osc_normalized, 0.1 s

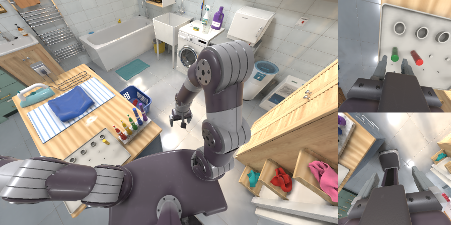R 318 -145 271, 0 0 -100, 0 -100 0, 94. L 197 638 101, -1 -1 -100, 59 -81 0, 42. Base. Camera 10 -12 890, 53 -11 -84, -21 -98 0

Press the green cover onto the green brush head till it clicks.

[0.000, 0.000, 0.000, 0.000, 0.000, 0.000, -1.00, 0.002, 0.001, -0.038, 0.000, 0.000, 0.000, 0.11, 0.000, 0.000, 0.000]
